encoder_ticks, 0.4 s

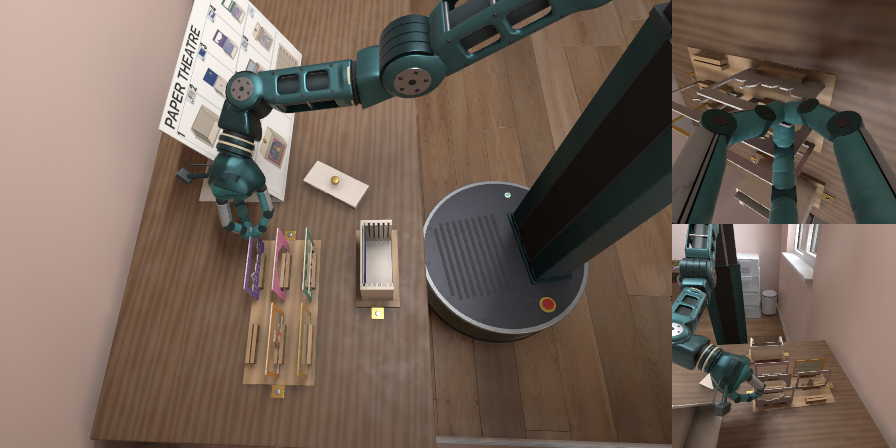R joints 10 46 38 68 -69 107, 660 67 97, 8 49 -87, -62 -66 -43, 0, tips 0 -6 151, 5 3 151, -8 5 151. Torso joints 687. Base. Camera 475 396 788, 3 -41 -91, -98 15 -10
2164,2571,2477,2823,1258,3270,0,0,-6,151,5,3,151,-8,5,151,687,0,0,2048

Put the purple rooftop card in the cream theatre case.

2164,2554,2577,2796,1225,3352,22,0,13,137,-21,-12,129,18,-10,131,687,0,0,2048
